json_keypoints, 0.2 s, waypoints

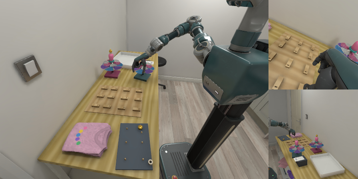R 399 -357 205, 9 24 -97, 95 -31 1, 36, tips 15 12 125, 15 82 126, 6 44 74, -10 40 66, -22 39 59. Base. Camera 526 435 634, -10 -79 -60, -99 11 2
{"arm": {"points": [387.3, -386.5, 320.9, 372.0, -348.5, 204.7, 425.3, -366.1, 205.5], "thumb": [15.0, 11.7, 124.7], "index": [14.7, 82.0, 125.8], "middle": [6.4, 43.7, 74.3], "ring": [-9.6, 40.4, 66.1], "little": [-21.6, 39.2, 59.2]}, "base": [0.0, 0.0, 0.000]}

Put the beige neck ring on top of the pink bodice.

{"arm": {"points": [411.0, -327.6, 306.7, 392.5, -291.2, 190.3, 447.2, -305.7, 190.9], "thumb": [15.2, 11.8, 124.7], "index": [14.7, 82.7, 125.8], "middle": [6.4, 43.7, 74.4], "ring": [-9.6, 40.5, 66.3], "little": [-21.3, 39.2, 58.3]}}
